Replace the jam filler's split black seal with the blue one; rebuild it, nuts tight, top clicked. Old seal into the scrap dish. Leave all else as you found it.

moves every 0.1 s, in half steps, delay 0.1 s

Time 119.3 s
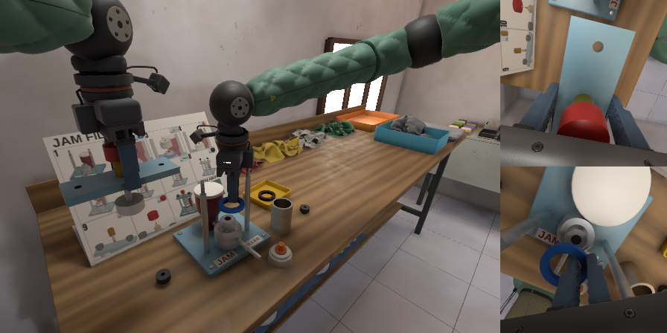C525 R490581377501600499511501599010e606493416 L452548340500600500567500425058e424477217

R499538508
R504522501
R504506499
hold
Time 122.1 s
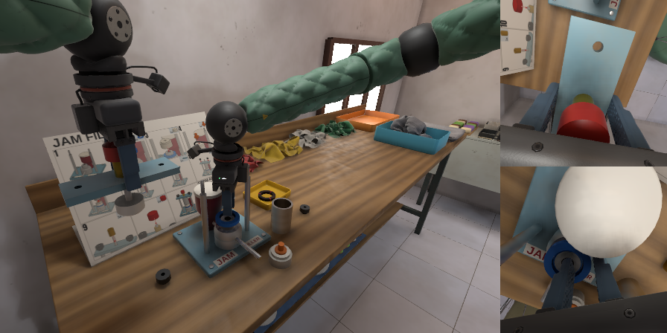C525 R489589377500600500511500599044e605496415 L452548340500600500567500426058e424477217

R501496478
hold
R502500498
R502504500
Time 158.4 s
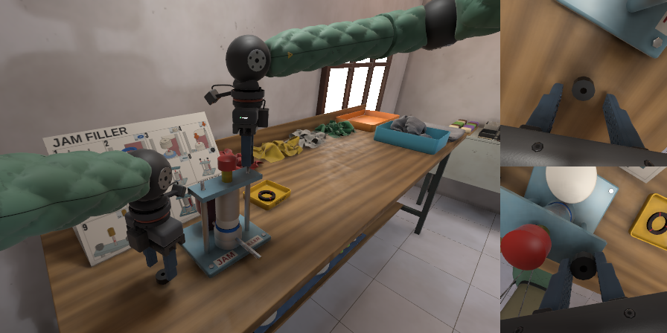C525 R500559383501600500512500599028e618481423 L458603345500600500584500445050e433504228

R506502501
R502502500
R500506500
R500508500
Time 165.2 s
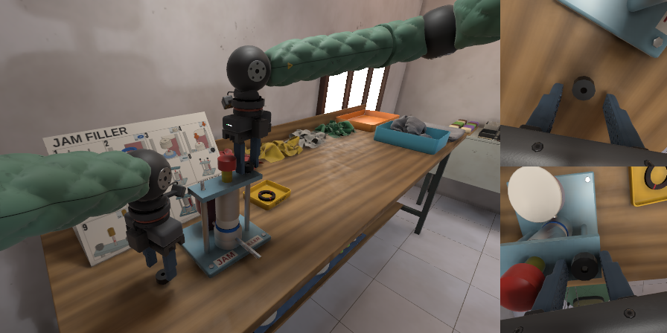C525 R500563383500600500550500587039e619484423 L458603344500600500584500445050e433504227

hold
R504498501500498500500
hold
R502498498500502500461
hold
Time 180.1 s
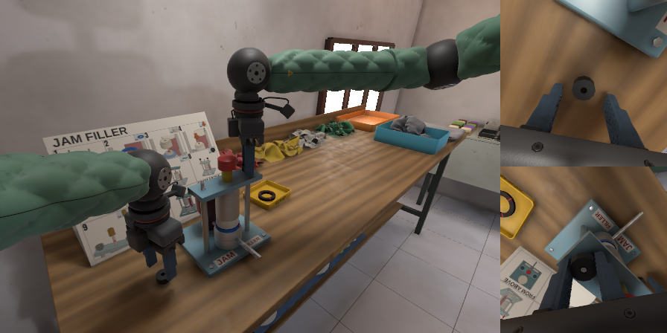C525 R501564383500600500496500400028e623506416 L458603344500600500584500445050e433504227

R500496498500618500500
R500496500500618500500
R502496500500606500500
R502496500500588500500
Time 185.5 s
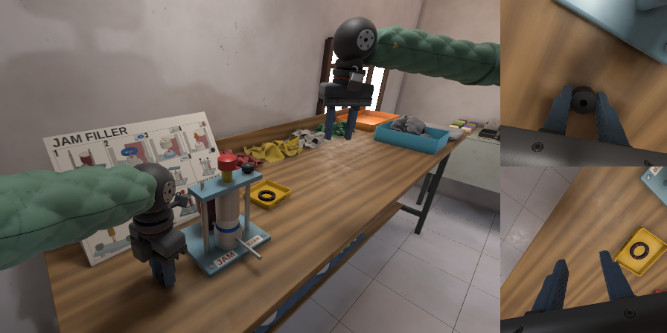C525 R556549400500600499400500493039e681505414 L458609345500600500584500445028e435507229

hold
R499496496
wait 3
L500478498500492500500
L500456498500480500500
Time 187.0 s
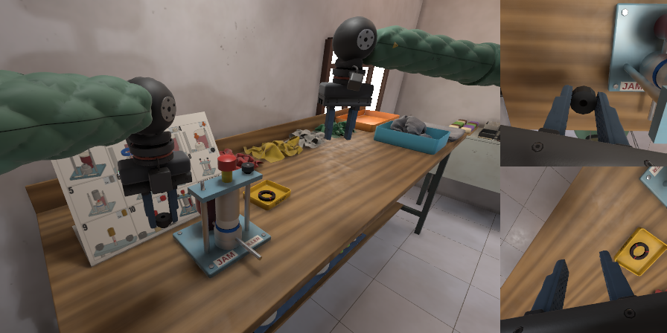C525 R556549400500600499400500494039e681505414 L463570350500600500576500565028e432501227

L545414541500394500500e512512556
L554424546500394500500e518518567
L556446547500392500500e522526568
L551470540500392500500e527534561
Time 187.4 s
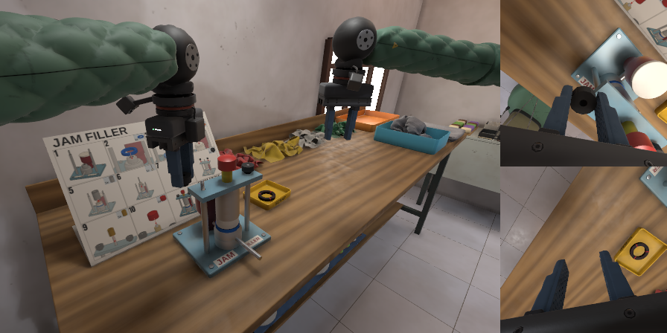C525 R556549400500600499400500493039e681505414 L473555359500600499510501600028e435504238

L537494526500394500500e528544543
R499496496 L519508511502400500500e527544522
L504516499502420500500e521538507
L503512496502440500500e517528507
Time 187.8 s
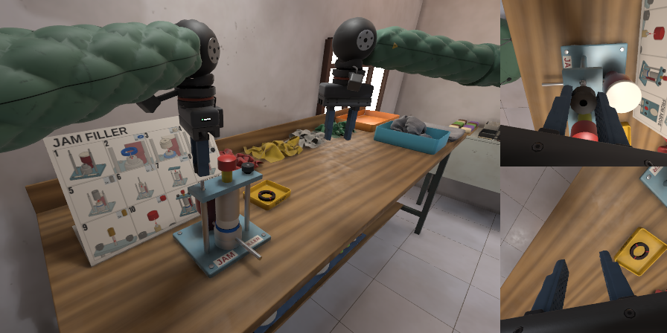C525 R556549400500600499400500493039e681505414 L478556363501600500444501583028e440512242

L501506496500466500500
hold
hold
hold
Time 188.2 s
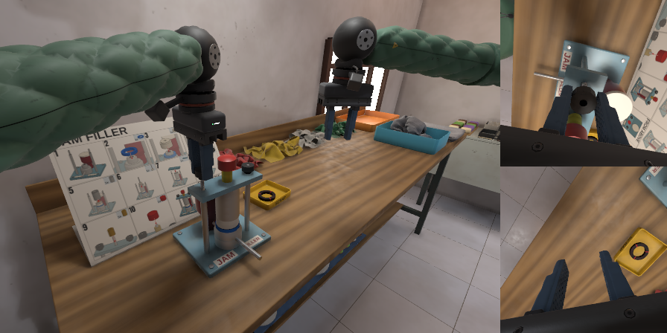C525 R556549400500600499400500493039e681505414 L478557363501600500432501574028e441514242

hold
hold
L499498496
L497498495
hold
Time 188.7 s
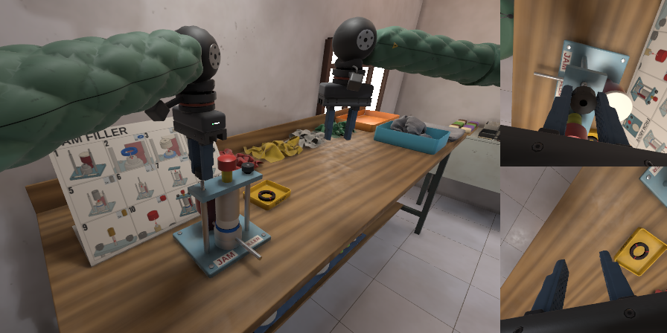C525 R556549400500600499400500493039e681505414 L478557363501600500432501574028e441514242

L501496496
hold
hold
L499498496
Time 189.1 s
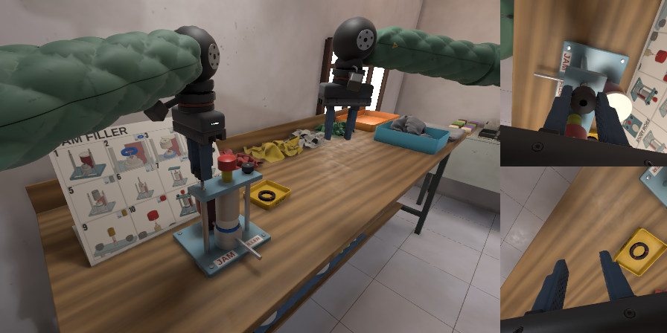C525 R556549400500600499400500493039e681505414 L478557362501600500432501574028e441514242

L499502496
L498506498
L502508500
hold
L498502500
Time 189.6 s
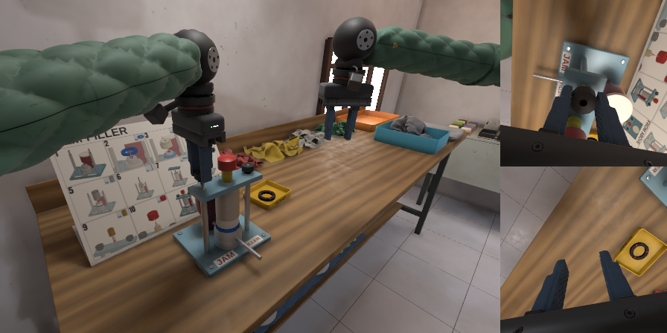C525 R556549400500600499400500493039e681505414 L478559363501600500432501574028e441515242

L496500497
L495500495
L497498492
L499498492
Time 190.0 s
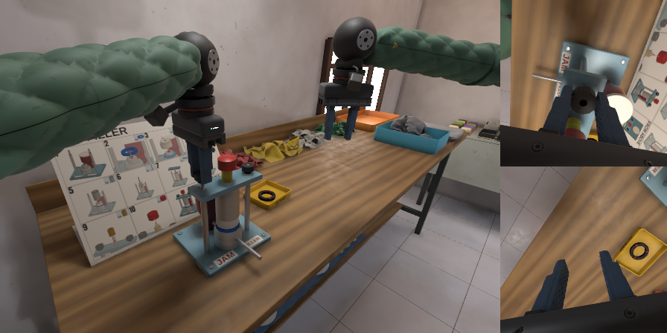C525 R556549400500600499400500493039e681505414 L477559362501600500432501574028e441515241

L501500492
L505500495
L505502497
L501504496
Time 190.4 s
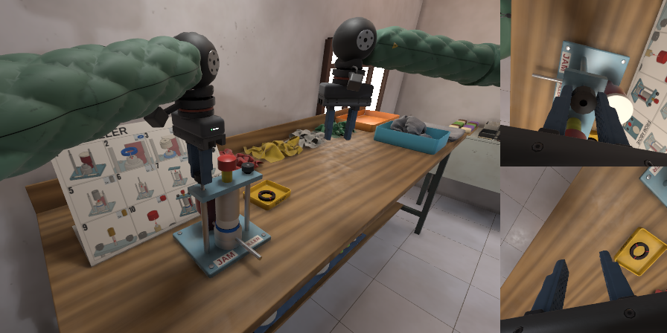C525 R556549400500600499400500493039e681505414 L478559362500600500432500574028e441515241

L499506496500500500500
L499508496
L501510496
L501512496
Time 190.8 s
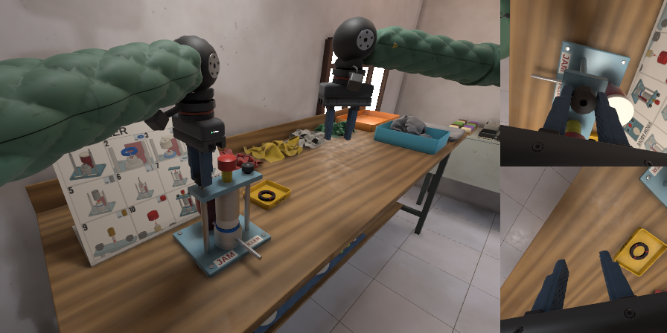C525 R556549400500600499400500493039e681505414 L477561362500600500432500574028e441516241

L501510496
hold
L501500496
hold
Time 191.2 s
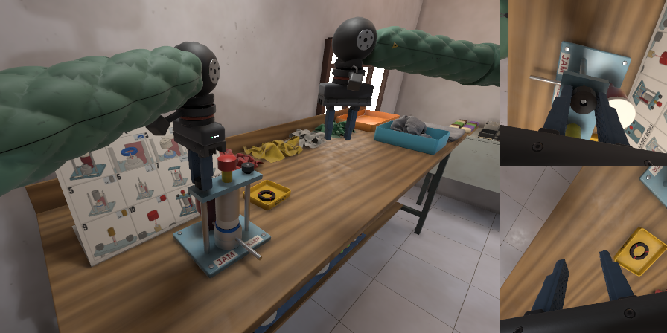C525 R556549400500600499400500493039e681505414 L477563362500600500432500574028e442517241

hold
L499500496500548500500e492482513
L499500496500594500500
L499500496500618500500e482458515
L501500496500620502500
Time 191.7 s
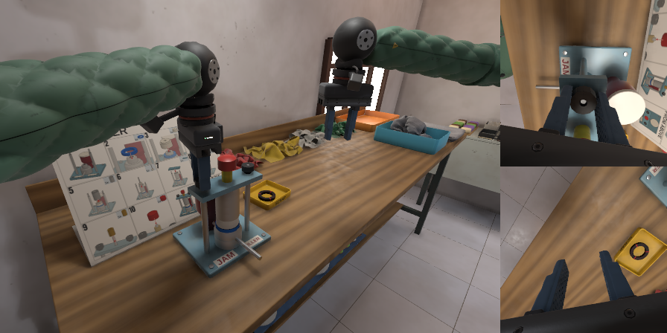C525 R556549400500600499400500493039e681505414 L477563363501600500468500595028e439511242

L500500498500620502500
L500500498500620500500e487464516
L501500496500622500500
L501500496500622500500
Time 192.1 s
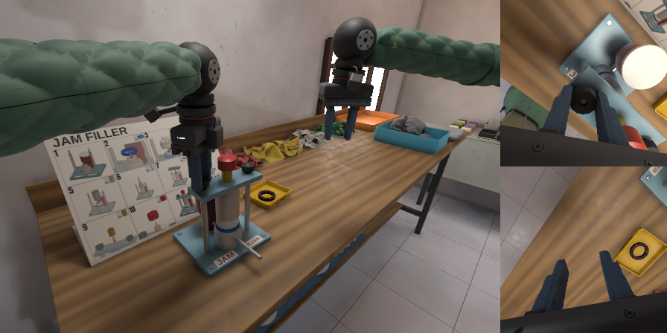C525 R556549400500600499400500493039e681505414 L477563363500600500551500586028e436503243

L501500496500620500500e491470517
L501500496500622500500
L501500496500622500500e491466519
L501500496500620500500
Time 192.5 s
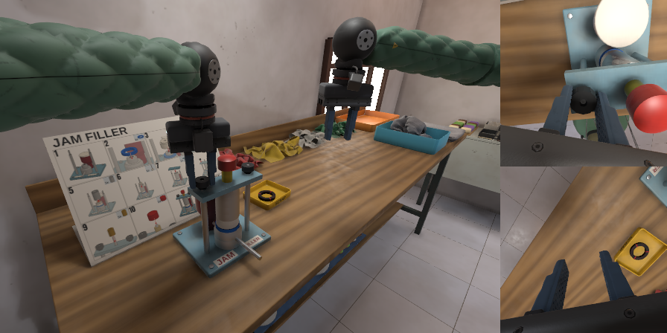C525 R556549400500600499400500493039e681505414 L478563363500600500598500518028e433496245

L501500496500620500500
L501500496500620500500e496474516
L501500496500620500500
L501500496500620500500
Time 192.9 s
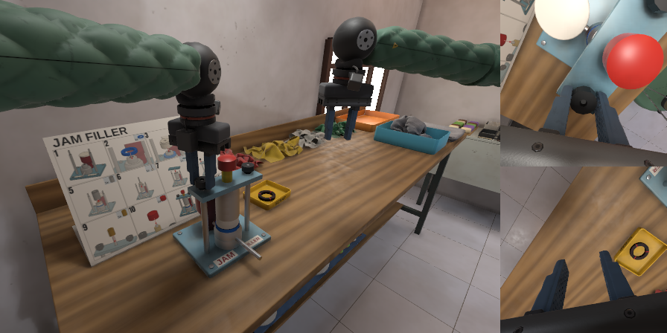C525 R556549400500600499400500493039e681505414 L478563363500600500578500438028e431490246

L501500496500620500500e496472516
L501500496500614500500
L501500496500612500500
L501500496500616500500
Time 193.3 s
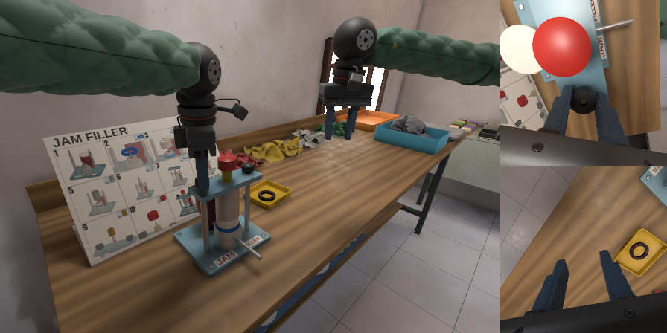C525 R556549400500600499400500493039e681505414 L478563363500600500507500400028e430484247

L499500496500616500500e499478518
L499500496500616500500
L499500496500614500500
L499500496500616500500e500482514
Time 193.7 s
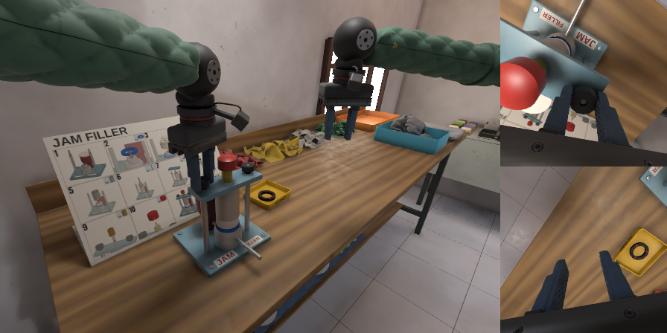C525 R556549400500600499400500493039e681505414 L478563362500600500432500427028e429479248

L499500496500614500500
L499500496500616502500
L499500496500590502500
L499500496500548500500
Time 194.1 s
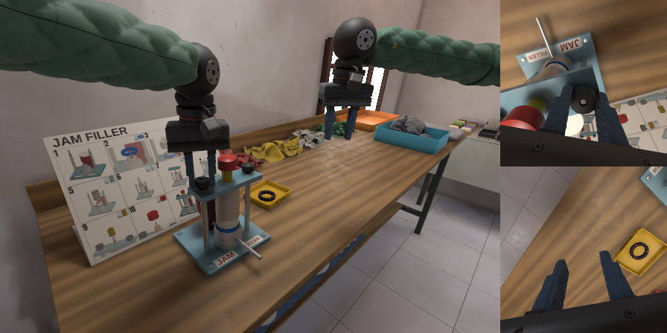C525 R556549400500600499400500493039e681505414 L478563362500600500400500498028e429475249

L501500496500514500511
hold
hold
hold
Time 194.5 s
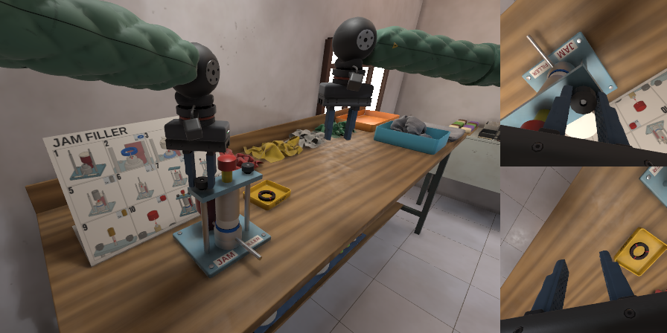C525 R556549400500600499400500493039e681505414 L478563362500600500401500510039e429475249

L500496498500474500500e504502513
L500496498500432500500
L500496498500398500500
L500498498500386500500
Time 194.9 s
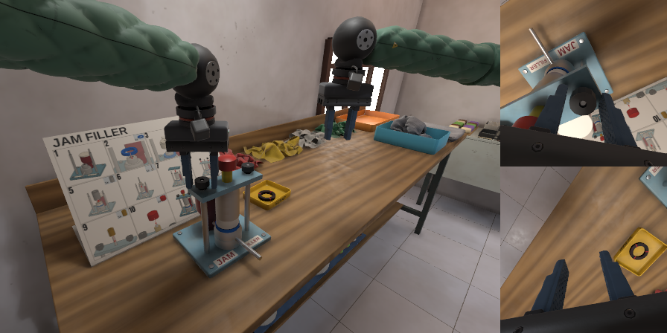C525 R556549400500600499400500493039e681505414 L478563362501600500402501480039e429477249

L501498496500382500500e507528505
L500498498500384502500
L500498498500382502500
L500498498500386500500e508528503
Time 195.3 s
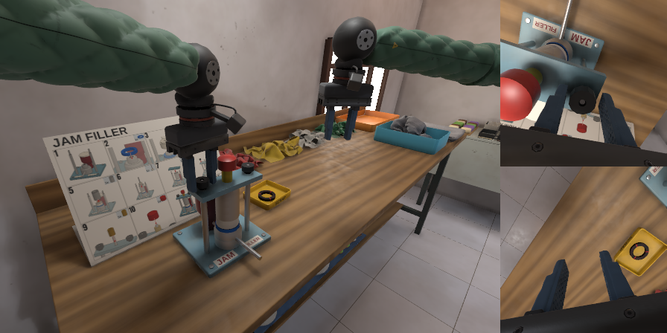C525 R556549400500600499400500493039e681505414 L478563362500600500449500414039e430482248

L501498496502382500500
L501498496500384500500
L501498496500382500500e510532503
L500498498500382500500
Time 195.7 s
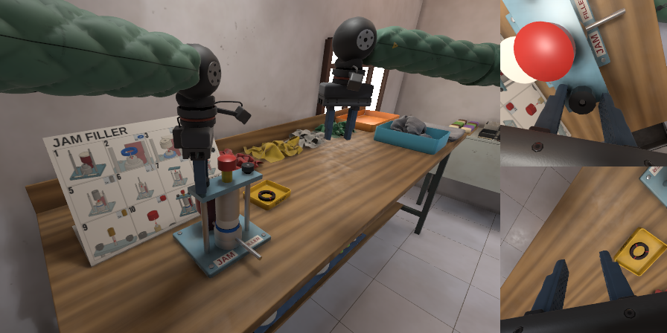C525 R556549400500600499400500493039e681505414 L478563362500600500529500404039e431487246

L500498498500384500500e509526505
L500498498500382500500
L498496498500382500500
L501498496500382500500
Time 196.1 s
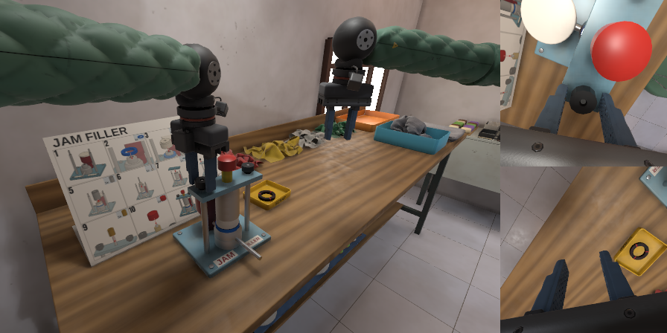C525 R556549400500600499400500493039e681505414 L478563363500600500590500457039e432493245

L501498496500382500500e512532504
L500498498500386500500
L500498498500384500500
L500498498500384502500e516536504
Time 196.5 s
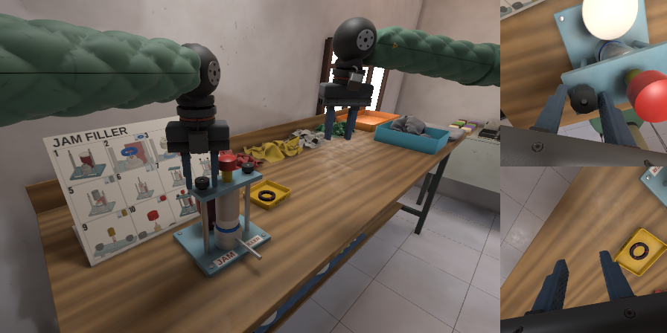C525 R556549400500600499400500493039e681505414 L478563363500600500593500538039e434500244

L501498496500384502500
L501498496502386500500e516534502
L501498496502382500500
L498496498500380500500
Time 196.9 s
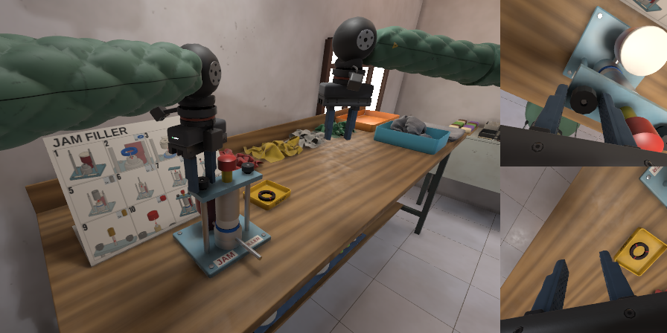C525 R556549400500600499400500493039e681505414 L478563363500600500534500594039e437506242

L500498498500382500500e521542505
L500500498500400500500
L500498498500446500500
hold
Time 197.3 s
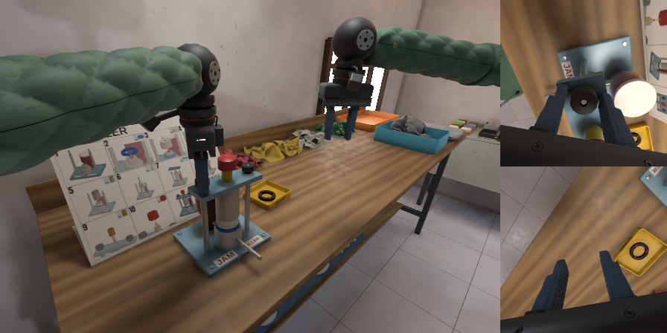C525 R556549400500600499400500493039e681505414 L478563363500600500461501592039e440513242

hold
hold
L501496496502500500461
hold
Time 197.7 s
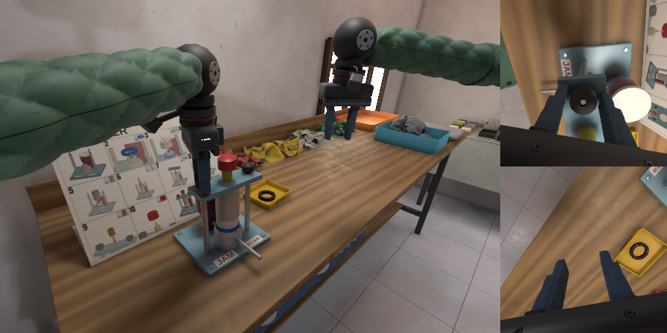C525 R556549400500600499400500493039e681505414 L478563363500600500459500591039e440513242

hold
L500498498
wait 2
L500498498500522500500
L500498498500568500500e490474515
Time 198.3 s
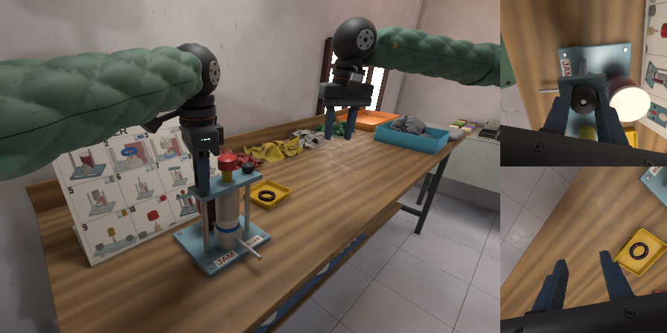C525 R556549400500600499400500493039e681505414 L478563363500600500460500592028e440513242

L500498498500604500500
L500498498500616500500
L501498496500616500500e487464516
L501498496500618500500
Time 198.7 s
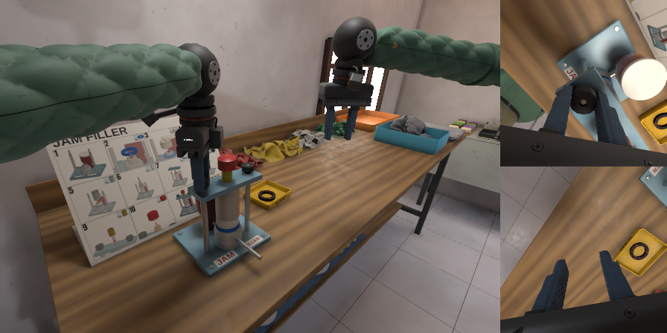C525 R556549400500600499400500493039e681505414 L478563363500600500529500596028e436505243

L501498496500618500500
L501498496500616500500e492470515
L501498496500614500500
L501498496500616500500
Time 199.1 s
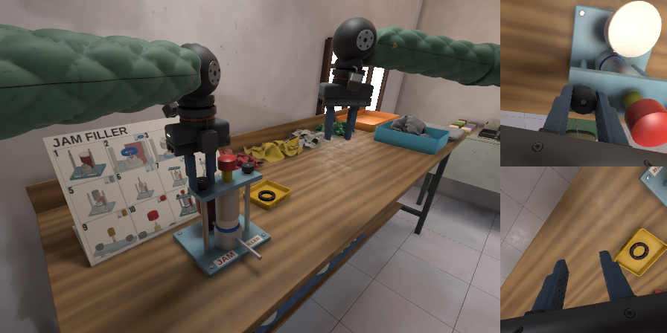C525 R556549400500600499400500494039e681505414 L478563363500600500591500542028e434498244

L501498496500616500500e493472517
L501498496500614500500
L501498496500616500500
L500498498500618500500e496474516
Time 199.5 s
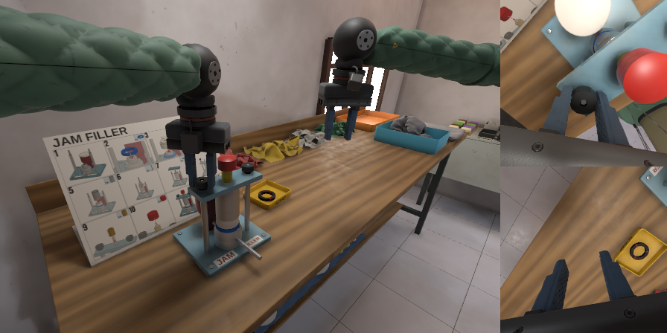C525 R556549400500600499400500493039e681505414 L478563363500600500592500462028e432492246

L500498498500616500500
L500498498500616500500
L500498498500616500500e498478516
L500498498500616500500
